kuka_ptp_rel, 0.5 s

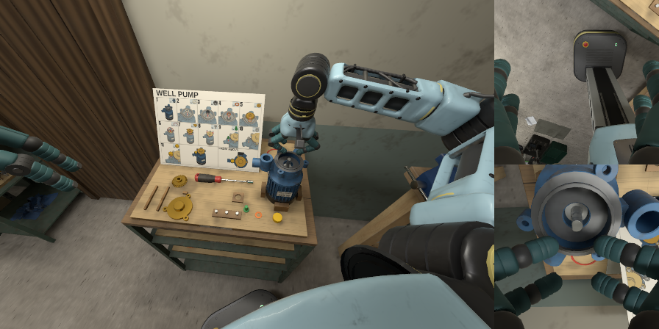R joints 110 74 -101 121 94 -94 -12, 417 -304 1027, 8 -6 -100, 53 85 0, 25, tips 19 -21 108, 19 20 109, -19 20 109, -19 -20 109. L joints 152 49 -116 110 -47 100 -35, 362 196 1205, 0 0 -100, 0 -100 0, 112, tips 19 66 131, 19 -66 131, -19 -66 131, -19 66 131. Torso joints 698. Base. Head -24 49. Camera 124 -33 1396, 60 -27 -75, -41 -91 0

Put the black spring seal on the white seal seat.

R: PTP_REL {A1 2.30, A2 -1.51, A3 0.69, A4 -7.49, A5 2.33, A6 -2.61, A7 -3.36}
R: GRIP(72.0)
R: SET_thumb({thumb_x 0.0, thumb_y -21.8, thumb_z 21.8})
R: SET_index({index_x 0.0, index_y 24.0, index_z 21.7})
R: SET_middle({middle_x 0.0, middle_y 24.6, middle_z 21.9})
R: SET_ring({ring_x 0.0, ring_y -24.4, ring_z 21.7})
L: PTP_REL {A1 -0.02, A2 -0.10, A3 0.02, A4 -0.13, A5 0.03, A6 0.04, A7 -0.03}
